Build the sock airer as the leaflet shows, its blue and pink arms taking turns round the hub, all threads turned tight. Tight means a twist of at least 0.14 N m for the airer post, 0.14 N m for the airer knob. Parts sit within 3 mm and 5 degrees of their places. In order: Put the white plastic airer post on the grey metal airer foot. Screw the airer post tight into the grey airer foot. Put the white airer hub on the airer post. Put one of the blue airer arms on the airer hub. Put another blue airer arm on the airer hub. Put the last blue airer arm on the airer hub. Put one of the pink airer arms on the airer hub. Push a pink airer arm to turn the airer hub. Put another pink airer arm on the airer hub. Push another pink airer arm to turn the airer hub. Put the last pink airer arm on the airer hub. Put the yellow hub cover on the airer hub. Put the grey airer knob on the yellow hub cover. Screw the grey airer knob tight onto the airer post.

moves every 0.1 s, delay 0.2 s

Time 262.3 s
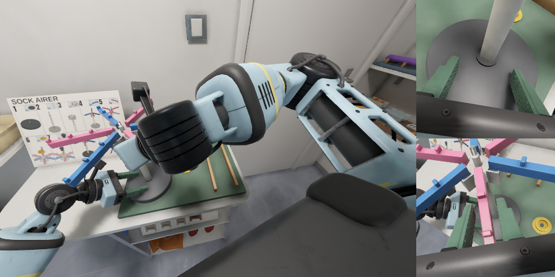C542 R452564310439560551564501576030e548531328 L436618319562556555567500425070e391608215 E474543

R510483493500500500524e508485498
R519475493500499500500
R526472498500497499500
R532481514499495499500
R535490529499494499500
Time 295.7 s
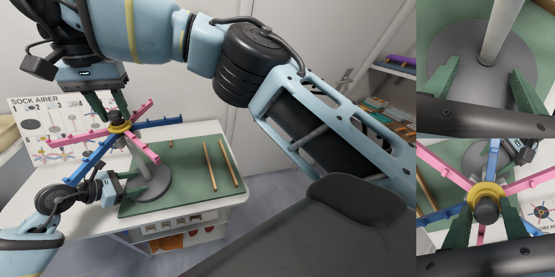C542 R438553323500600500407500462038e511519310 L435618319562556555567500425070e391608215 E474543

R500500501500461500500
R500500501500476500500
R500500500500488500500
hold
hold
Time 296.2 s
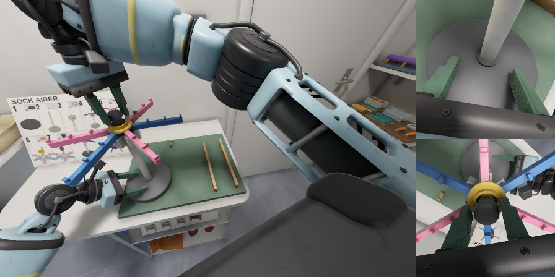C542 R438553323500600500456500410038e511520311 L435618319562556555567500425070e391608215 E474543

R499501501500500500484
hold
hold
hold
R500500501500502500500
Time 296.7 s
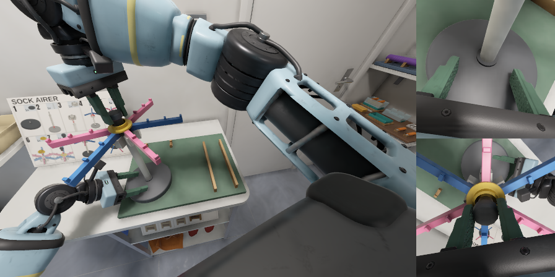C542 R438553323500600500457500410030e511520311 L435618319562556555567500425070e391608215 E474543

R500500501500508500500
R500501501500517500490
R500501501500533500500
R500501501500547500500
R500501501500553500500
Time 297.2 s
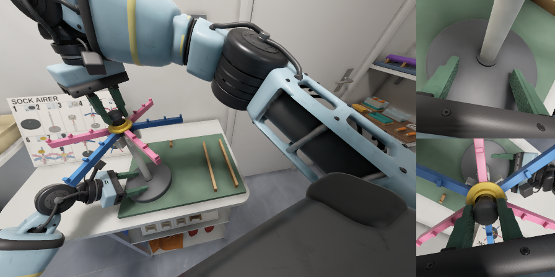C542 R438553323500600500434500425030e511520311 L435618319562556555567500425070e391608215 E474543

R500501501500554500500
R500501501500554500500e501493498
R500500501500555500500
R500500501500555500500
R500500501500554500500
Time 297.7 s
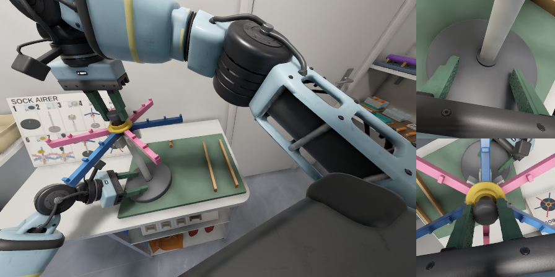C542 R438553322500600500401500517030e511517310 L436617319562556555567500425070e391608215 E474543

R500500501500554500500
R500500501500555501500
R500500501500555501500
R500500501500555500500
R500500501500554500500
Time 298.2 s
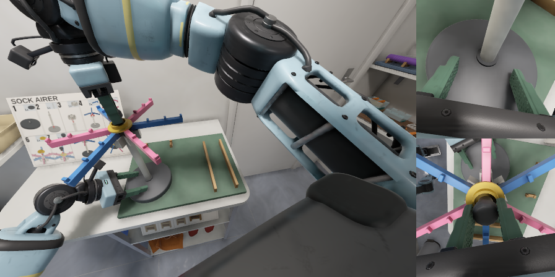C542 R438553322500600500464500593030e512516309 L436617319562556555567500425070e391608215 E474543

R500500501500554500500
R500500500500554500500
R500500500500555500500
R500500501500555500500
R500500501500555500500
